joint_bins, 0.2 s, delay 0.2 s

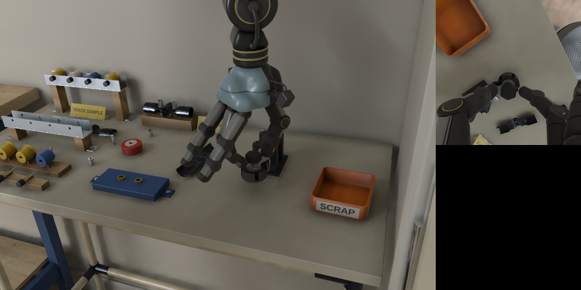R joints -31 41 -41 107 36 46 154, 700 0 90, 0 -1 -100, -100 6 0, 38, tips 0 -32 176, 30 122 159, 0 30 178, -30 124 157. Torso joints 515. Camera 272 -558 500, 46 74 -49, 83 -56 -6

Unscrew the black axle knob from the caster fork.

128 128 128 128 128 128 128 64 128 128 128 128 128 128 128 128 128 128 128 128 128
